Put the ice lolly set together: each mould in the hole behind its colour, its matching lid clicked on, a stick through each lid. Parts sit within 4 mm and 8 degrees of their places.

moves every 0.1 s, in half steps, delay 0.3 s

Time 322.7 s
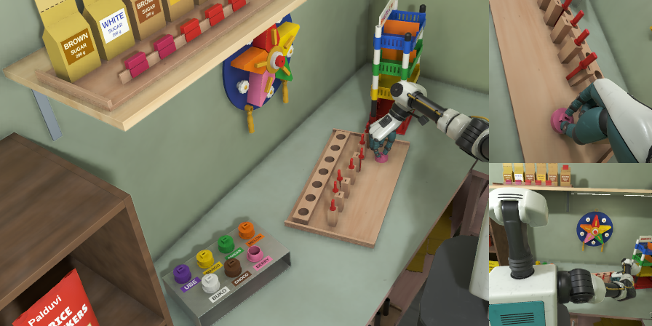C540 R582807610500600502405501469001t515535624i516559625m507544571r490540563l479539557e632749546

R500480496m500500497r500501497l500500498
R500450496
R501420497m500500497r500501498l500501498
R502404495
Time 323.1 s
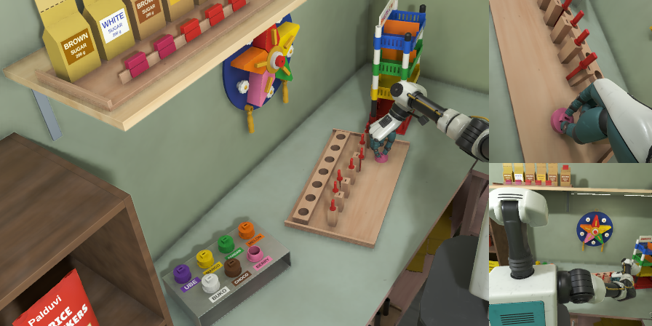C540 R582807610500600502405501469001t515535624i516559625m507544567r490540560l479539554e632749546

R487400488501508502500t502513496m500501498r500501498
R459412470500522500500
R433432452500532500500m500501499r499501499l500501499
R416448441500534500500
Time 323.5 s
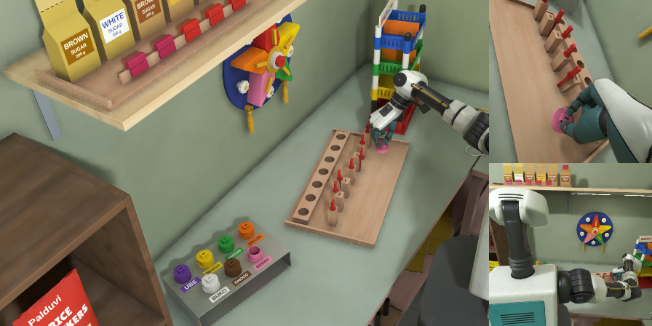C540 R581794610500600502405501469001t515535624i516559625m507544564r490541557l478540552e638744548

R407460439500536500500
R404468437499536503500
R405474439499536503500
R405476439500536500500
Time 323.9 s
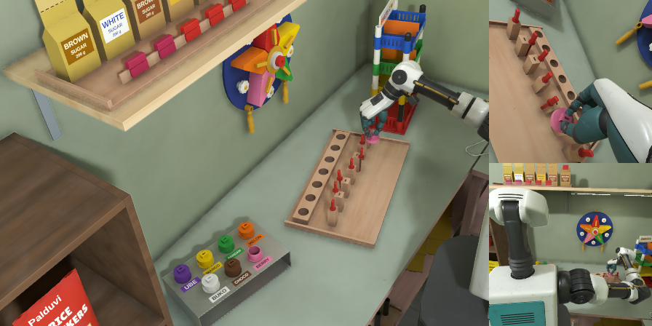C540 R569779602501600503401501488002t515535624i516559625m507545563r490542556l478541551e646741548

R404478437500536500500
R402480438502538499500
R402482438502538499500
R404484437502536499500
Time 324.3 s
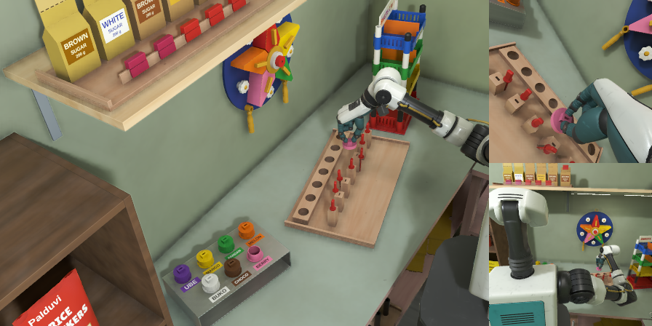C540 R549773589501600502401501514002t515535624i516559625m507545563r490542556l478542551e632754543

R404488437500536500500
R407490439502536499500
R406494437502536499500
R406498437502536499500
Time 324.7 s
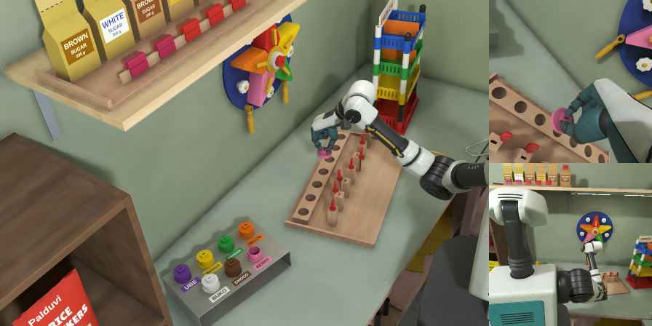C540 R528770576501600502409500540002t515535624i516559625m507545563r490542556l478542551e601767527

R404504437502536499500
R407510439502534499500
R415524442502534499500
R426542449502534499500
